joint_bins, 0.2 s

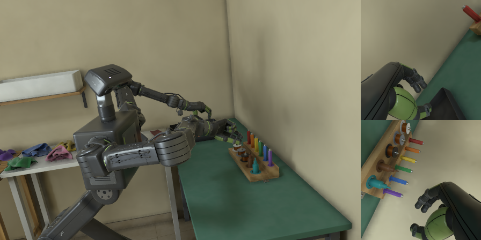R joints 103 20 -97 114 30 -60 14, 526 65 207, 88 -13 -46, 15 99 2, 29, tips 14 25 124, 23 69 126, 6 69 125, -10 41 66, -21 39 60. L joints 45 127 -68 120 27 -16 65, 347 597 148, 33 38 -87, -92 -7 -38, 29, tips 15 -25 125, 24 -69 126, 7 -69 125, -10 -40 66, -21 -39 60. Torso joints 277. Base. Camera 521 -1097 663, -18 94 -29, 98 15 -12

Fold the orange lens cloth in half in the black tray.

128 128 128 128 128 128 128 77 128 128 128 128 128 128 128 128 128 128 128 128 128 128 128 112 139 129 124 148 135 137 77 128 128 128 128 128 128 128 128 128 128 128 128 128 128 128 128 128 128 128
